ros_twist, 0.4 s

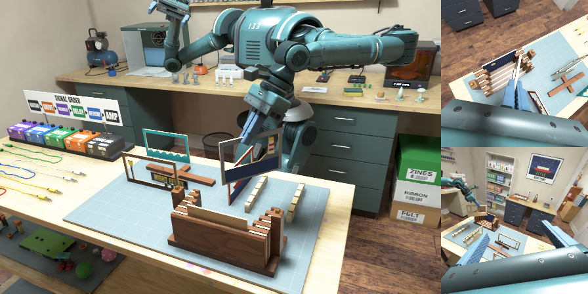R 375 -115 1302, 58 78 -23, 79 -46 41, 110. L 431 483 1075, 56 -6 -83, -11 -99 0, 3. Base. Camera 788 1057 1402, -40 -79 -46, -88 48 -6

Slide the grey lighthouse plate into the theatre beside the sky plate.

right_twist: {linear: {x: 0.000, y: 0.000, z: 0.000}, angular: {x: 0.00, y: 0.00, z: 0.00}}
right_gripper: {position: 0.110}
left_twist: {linear: {x: 0.130, y: 0.062, z: 0.000}, angular: {x: 0.01, y: -0.01, z: 1.19}}
left_gripper: {position: 0.000}
cmd_vel: {linear: {x: 0.000, y: 0.000}, angular: {z: 0.000}}
